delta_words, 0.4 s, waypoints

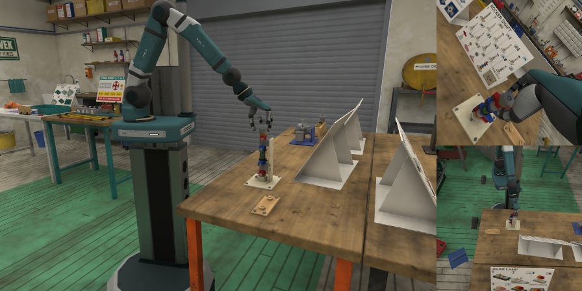R 166 238 1144, 0 100 0, 98 0 -20, 24, tips 15 22 124, 15 78 126, 7 43 74. Base. Camera 471, -1 26 97, 100 2 0

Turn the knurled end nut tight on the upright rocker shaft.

R left 4 down 1 near 16 tipaway 0 close 5t500500500i500488498m500500500 B501500500
